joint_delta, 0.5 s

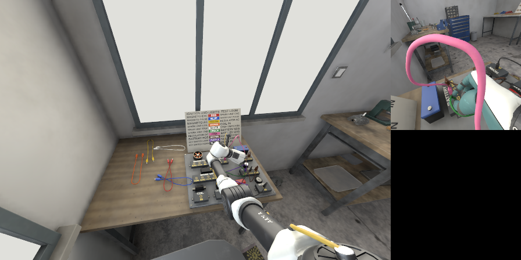R joints 36 5 38 -51 -79 160, 546 -441 79, 49 -49 -72, -70 -71 0, 0, tips 15 37 124, 16 59 125, 7 43 74, -10 41 66, -21 39 60. Torso joints 443. Base. Camera 66 -9 740, 76 -20 -62, -25 -97 1

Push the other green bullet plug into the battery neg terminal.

R505500467496517522500t504535482i507466482m500500497r500500497l500500497 B500500500
